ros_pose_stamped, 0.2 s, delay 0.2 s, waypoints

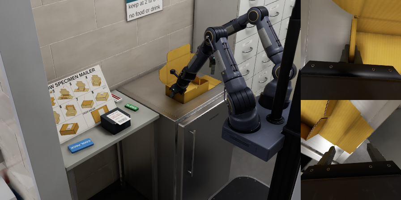R 542 -214 92, 1 0 -100, 70 -71 1, 86. L 575 115 23, 53 -1 -85, -1 -100 0, 9. Base. Camera -647 1437 1122, 62 -58 -53, -69 -72 -2
right_pose: {position: {x: 0.5416, y: -0.2143, z: 0.0921}, orientation: {x: 0.926, y: 0.378, z: 0.006, w: 0.004}}
right_gripper: {position: 0.0858}
left_pose: {position: {x: 0.5746, y: 0.1150, z: 0.0230}, orientation: {x: 0.962, y: -0.005, z: 0.274, w: 0.002}}
left_gripper: {position: 0.0092}
base: {forward: 0.0000, left: 0.0000, turn_left: 0.000}

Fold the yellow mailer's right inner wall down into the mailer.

right_pose: {position: {x: 0.5426, y: -0.2567, z: 0.0821}, orientation: {x: 0.971, y: 0.238, z: 0.001, w: 0.004}}
left_pose: {position: {x: 0.5760, y: 0.1152, z: 0.0175}, orientation: {x: 0.959, y: -0.006, z: 0.283, w: 0.003}}
left_gripper: {position: 0.0070}
base: {forward: 0.0000, left: 0.0001, turn_left: 0.001}
